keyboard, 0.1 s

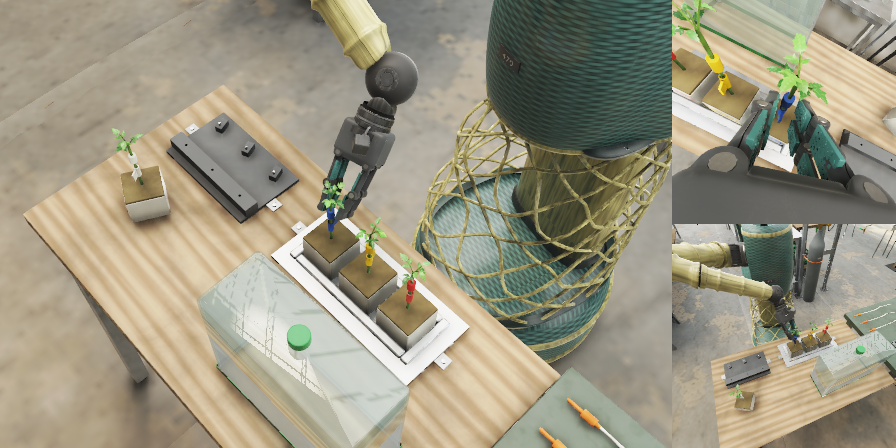R -3 1099 760, -38 73 -57, -83 1 56, 24. Camera 1248, 0 84 55, 100 1 0

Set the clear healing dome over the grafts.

> d3 r4 w3
